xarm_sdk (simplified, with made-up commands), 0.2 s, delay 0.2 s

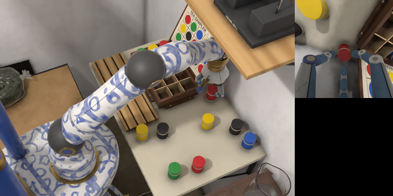R 613 -110 945, 18 4 -98, 37 92 11, 49, tips 0 -33 147, 28 16 146, -28 16 146. Base. Camera -131 -556 2054, 39 42 -82, 74 -67 1
arm.set_servo_cartesian([613.3, -110.0, 945.4, 173.7, 8.5, 157.4])
arm.set_gripper_position(294)
arm.move_thumb(0.0, -32.9, 146.5)
arm.move_index(28.1, 15.9, 146.3)
arm.move_middle(-28.3, 16.3, 146.5)
base.move(0.0, 0.0, 0.0)

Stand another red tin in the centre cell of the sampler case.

arm.set_servo_cartesian([617.8, -106.7, 923.7, 173.4, 8.7, 156.9])
arm.set_gripper_position(274)
arm.move_thumb(0.0, -29.9, 146.5)
arm.move_index(26.1, 14.9, 146.3)
arm.move_middle(-26.3, 15.3, 146.5)
base.move(0.1, 0.1, 0.0)
